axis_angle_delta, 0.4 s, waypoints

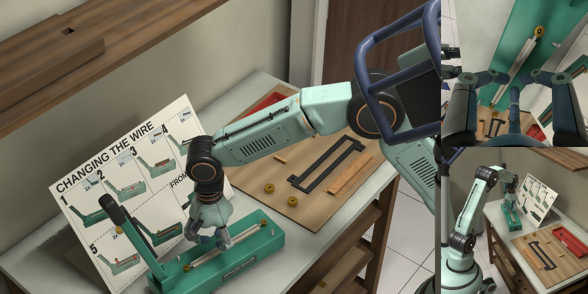R 414 300 97, -3 -1 -100, 97 -25 -3, 18, tips 0 -17 132, 15 9 132, -15 9 132. Base. Camera -242 953 1214, 51 -54 -67, -75 -66 -4

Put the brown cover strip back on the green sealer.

position: -0.4 -2.2 0.1; rotation: 0.00 -0.01 1.00 0.9; gripper: 4.6; thumb: 0.0 -1.4 0.1; index: 1.2 0.7 0.0; middle: -1.1 0.6 0.0
base: 0.0 0.0 0.0
